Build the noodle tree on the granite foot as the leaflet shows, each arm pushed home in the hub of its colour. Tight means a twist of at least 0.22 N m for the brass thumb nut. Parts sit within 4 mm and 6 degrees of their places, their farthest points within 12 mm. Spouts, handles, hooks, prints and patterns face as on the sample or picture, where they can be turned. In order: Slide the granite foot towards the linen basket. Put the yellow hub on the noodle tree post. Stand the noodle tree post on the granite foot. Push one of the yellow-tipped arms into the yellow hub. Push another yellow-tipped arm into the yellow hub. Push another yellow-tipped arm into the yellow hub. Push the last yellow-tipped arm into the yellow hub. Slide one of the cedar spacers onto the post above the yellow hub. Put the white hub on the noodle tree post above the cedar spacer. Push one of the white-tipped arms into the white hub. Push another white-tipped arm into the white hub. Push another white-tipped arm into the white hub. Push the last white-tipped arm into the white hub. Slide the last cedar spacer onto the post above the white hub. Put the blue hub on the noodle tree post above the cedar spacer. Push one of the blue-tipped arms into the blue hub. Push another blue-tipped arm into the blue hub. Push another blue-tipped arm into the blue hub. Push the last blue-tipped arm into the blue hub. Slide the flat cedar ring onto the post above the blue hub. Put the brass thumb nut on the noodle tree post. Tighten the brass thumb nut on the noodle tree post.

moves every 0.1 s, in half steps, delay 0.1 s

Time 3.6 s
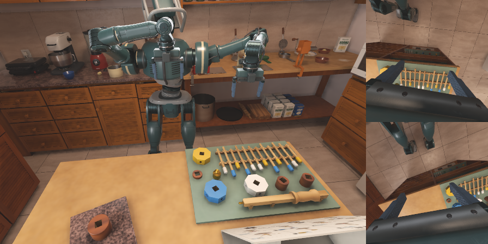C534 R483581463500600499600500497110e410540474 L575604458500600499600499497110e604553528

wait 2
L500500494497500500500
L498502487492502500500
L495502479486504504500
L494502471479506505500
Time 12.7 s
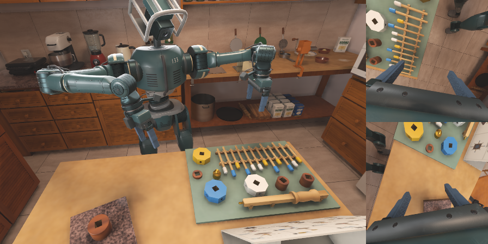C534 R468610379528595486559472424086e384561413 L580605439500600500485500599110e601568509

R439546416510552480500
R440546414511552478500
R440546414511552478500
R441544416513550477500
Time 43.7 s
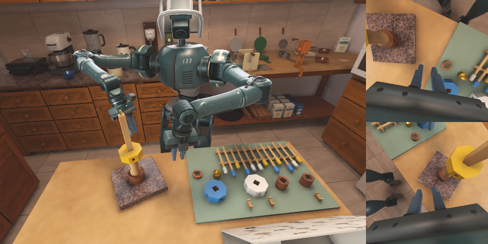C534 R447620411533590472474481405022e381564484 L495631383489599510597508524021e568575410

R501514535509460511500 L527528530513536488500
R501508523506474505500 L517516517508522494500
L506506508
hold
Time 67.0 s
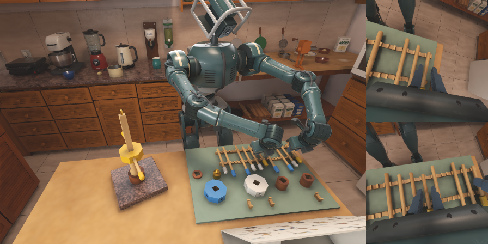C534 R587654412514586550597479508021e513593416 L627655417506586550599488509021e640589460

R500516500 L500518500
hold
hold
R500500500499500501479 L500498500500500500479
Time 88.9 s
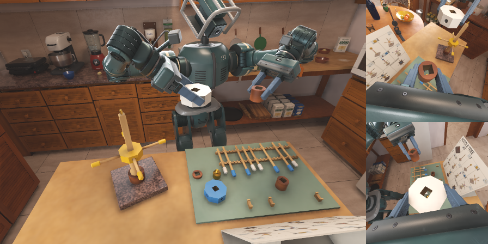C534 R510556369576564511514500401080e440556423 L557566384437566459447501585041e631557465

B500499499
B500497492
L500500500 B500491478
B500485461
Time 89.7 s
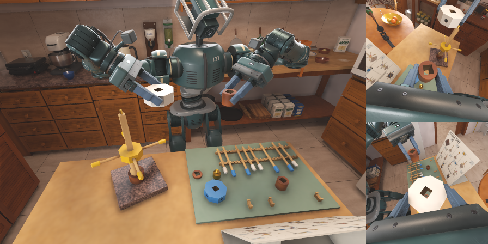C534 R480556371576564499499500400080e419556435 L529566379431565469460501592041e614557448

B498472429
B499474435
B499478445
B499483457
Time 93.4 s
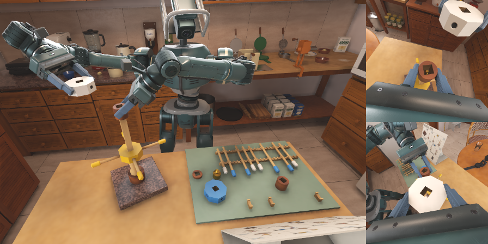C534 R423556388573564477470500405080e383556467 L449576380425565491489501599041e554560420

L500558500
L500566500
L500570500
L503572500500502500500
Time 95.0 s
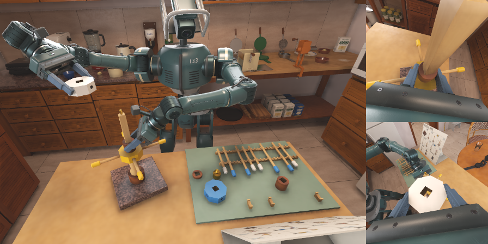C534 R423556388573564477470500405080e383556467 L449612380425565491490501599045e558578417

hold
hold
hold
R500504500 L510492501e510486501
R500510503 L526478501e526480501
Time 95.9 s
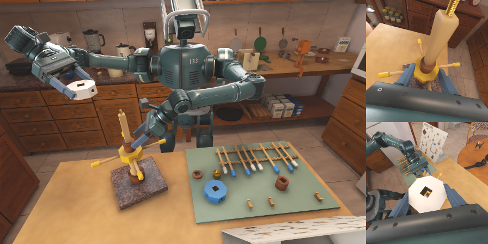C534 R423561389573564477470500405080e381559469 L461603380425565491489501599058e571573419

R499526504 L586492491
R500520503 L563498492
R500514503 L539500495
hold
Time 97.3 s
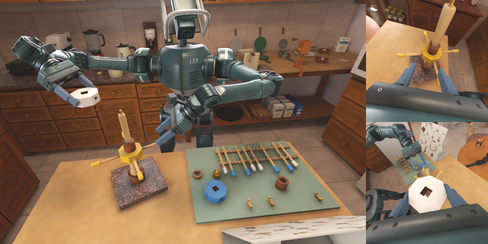C534 R423566389573564476469500405080e379561471 L478602379425565492490501599058e583575422

R567500479
R576500474
R582500474e526486467
R579500474e528484469
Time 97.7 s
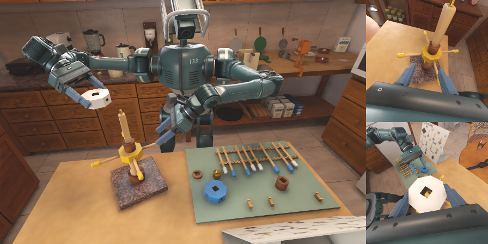C534 R436566385573564476469500405080e383560466 L478602379425565492490501599058e583575422

R571504478e527490470
R557512481e520498478
R535518488
R514522496 L500500500
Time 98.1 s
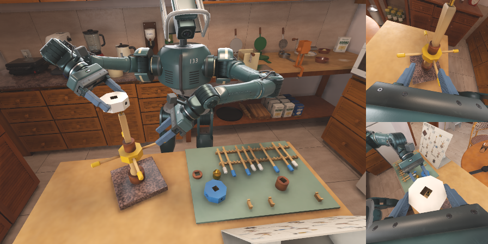C534 R450568381573564476469500405080e388558460 L478602379425565492490501599058e583575422

R501524499
R497524500
R500522500
R500518500
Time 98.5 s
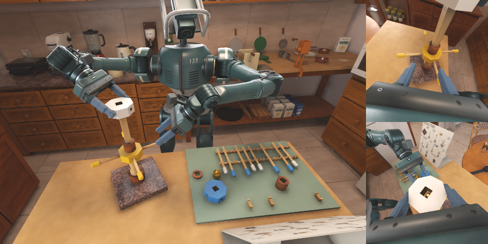C534 R452572380573564476469500405080e388560460 L478602379425565492490501599058e583575422

R500516500
R499514501
R500510500
hold
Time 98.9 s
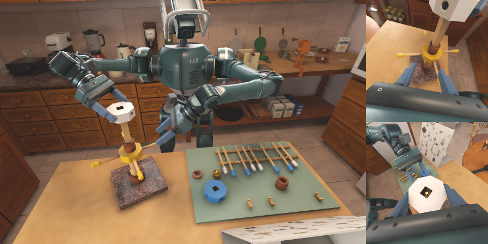C534 R452576380573564476469500405080e387562460 L478602379425565492490501599058e583575422

R500500500
hold
R500502500
R500522500
R500548500
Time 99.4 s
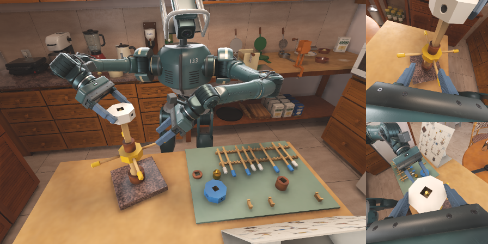C534 R452577380573564476469499405080e387562460 L478602379425565492490501599058e583575422

R500570500
R500578500
R501576501
R500568500e493520505
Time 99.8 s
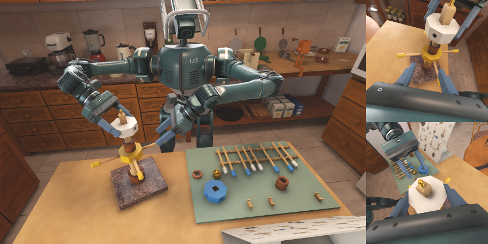C534 R452592380573564476469500405080e385568461 L478602379425565492490501599058e583575422

R500552500e497514500
R500532500
R500516500
hold
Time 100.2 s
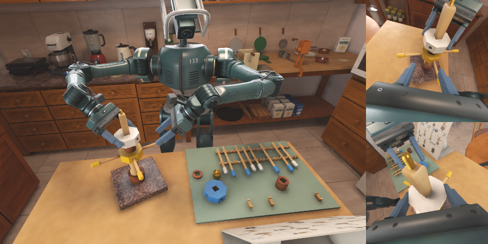C534 R452602380573564476469499405080e383572462 L478602379425565492490501599058e583575422

hold
R500500500500500500514
hold
hold
hold
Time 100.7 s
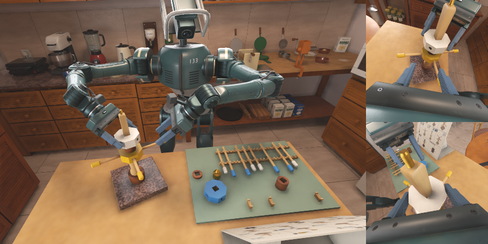C534 R452602380573564476469499405091e383573462 L478602379425565492490501599058e583575422

R499498501 L501500501499502499463
R483486507 L511506502495508493500
R468470515 L523514504489516488500
R458454529499496504500 L534522507485528481500
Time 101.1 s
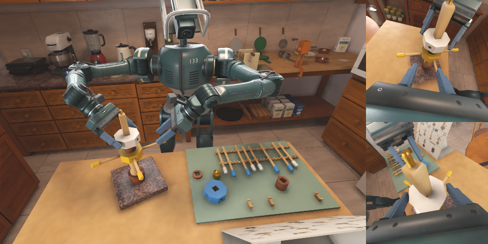C534 R451601380573564476469499405094e383572463 L479602379426567492492503600044e583574422

R463446547495488509460 L544528510480536477500
R494458570492478515460 L550530510480540474500
R531476589490468520460 L553530510480542474500
R551484596490462523460 L553528510482546476500
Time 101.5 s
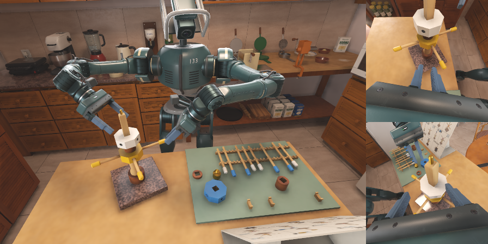C534 R445591390571568479477495403086e379569469 L487607381436577500517514598021e584575422

R552486595489462522460e498476511 L552528511486546477500
R549486592491462519460e499474510 L550530510487546478500
R543488584494466516463 L547528510490544481500
R533490565495472512500 L539522508494536486500
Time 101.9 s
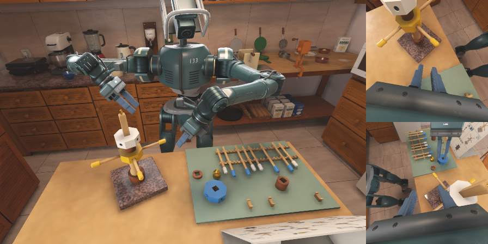C534 R456588410563577492505485401050e377564473 L498613383452587509551519584021e584574423

R524494543496480507500 L527514506495524490500
R511496521 L514508502497514495500
R505498507
L500500500501500499500
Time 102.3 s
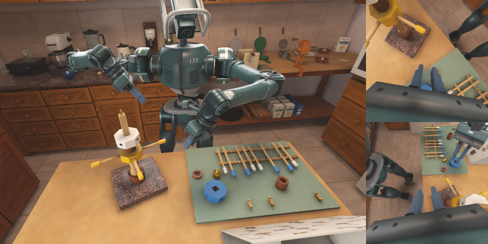C534 R461587420558581498521483404022e378562472 L505617384461591515568517572021e584575423

hold
hold
B500500501
B500500509
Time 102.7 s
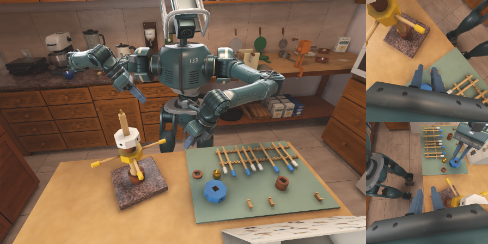C534 R461587420559581499521483404022e378562472 L505617384462591515568517572021e584574422

B500500523
B500500539
B500500553
B500501564
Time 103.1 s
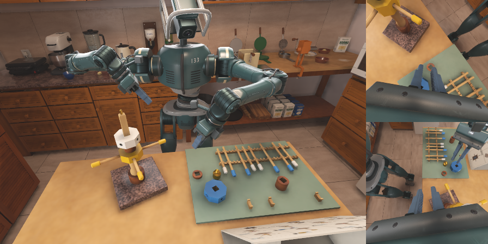C534 R469587417559581503528483406022e381562465 L515617385461591512562517577021e589574427

R500500500 B500501569
B500500573
B499500572
B499500565
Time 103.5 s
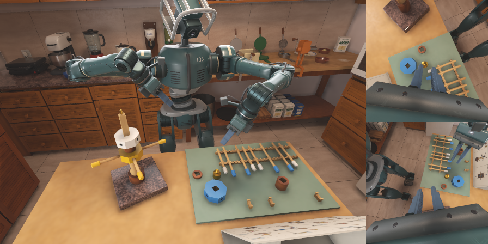C534 R492587412556581517549483415022e397562437 L545617391459591503542517589021e609574452

B500500555
B500500542
B500500526
hold
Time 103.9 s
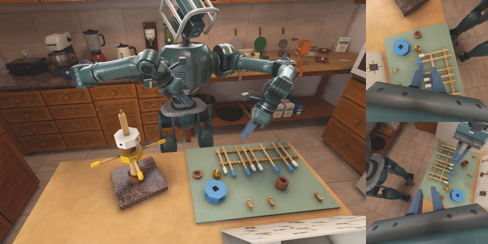C534 R505587412554581524559484421022e407562425 L560617398459591498531517594021e615574465

hold
hold
hold
hold
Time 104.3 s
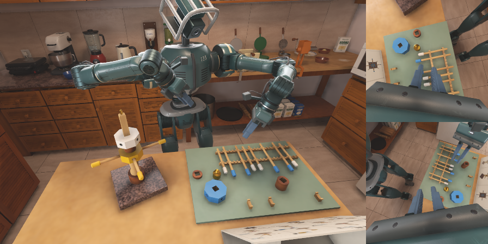C534 R506587412554581524560483422022e408562424 L560617398459591497531517594021e616574467

R508514500499494501500 L506508505500510497500
R520532499496486504500 L510518509501520493500
R532554497493476507500 L519530514504530490500
R541568499492468506500 L524538518504540490500
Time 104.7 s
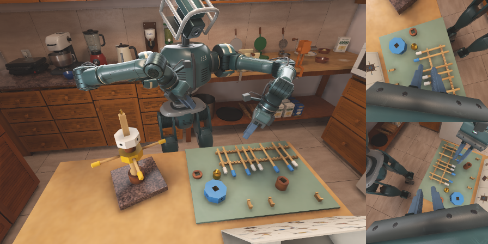C534 R509593411549583526568483428022e413563420 L563620400463593503543514589021e615575466

R547580499492462506500 L527542521505546488500
R549584499493460507500 L527542521506548490500
R551584497493458507500e582524466 L527540521508546491500
R551586497495458506500e585522471 L527540521508546494500
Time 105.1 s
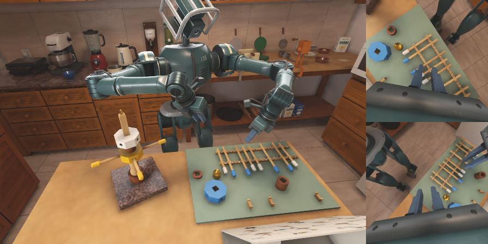C534 R518608411537587534584484448022e424567414 L568628404472594517568507573021e613577464

R551584497496460504500 L528540522510546495500
R551586497499458504500 L528542522511548497500
R552584498500458503500 L527540521513548498500
R549582499501460501500 L527538521513546501500
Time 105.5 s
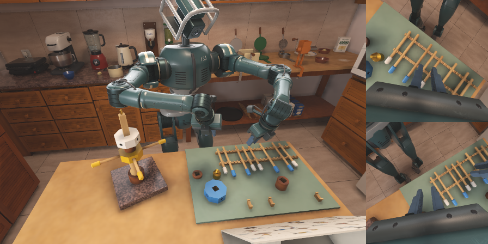C534 R529626410522588542596487477022e443574409 L573636409483593532589501546021e610581461

R547578499501462501500 L525538523514544502500
R542568498503466500500 L524534518516540503500
R533552500503474500500 L519528514513532504500
R520536499503482500500 L513518509509522502500
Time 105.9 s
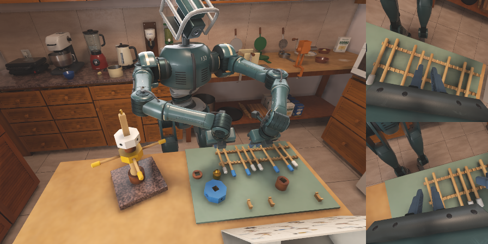C534 R540643410508587548599488505022e465585410 L579645413494588547599499514021e606586458

R510516498 L506508505504512501500
R503504500
R500500500
L500500500
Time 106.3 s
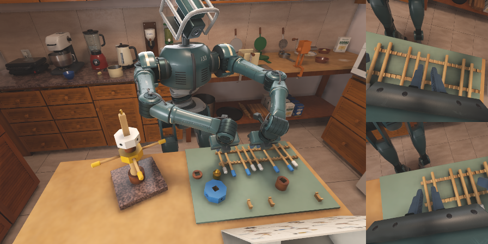C534 R541645410506587549599488509022e468587411 L580646414496587549600500509021e605586457

hold
hold
hold
R499500499 L499502499
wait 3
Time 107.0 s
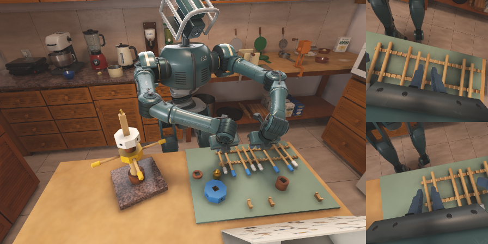C534 R541645410506587549599488508022e468587410 L580646414496587549600500509021e605586457

R499520501500498500500 L501518501
R499540501 L503538503
R501548501 L503548503
R503542500 L501542501
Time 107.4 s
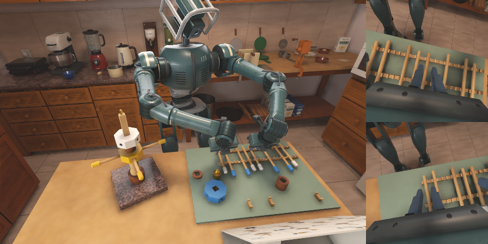C534 R540649410506587549599488509022e469589411 L580650414496587549600499509021e605588457

R500536500 L499536501
R499530499 L500528500
R500518500 L500518500
hold
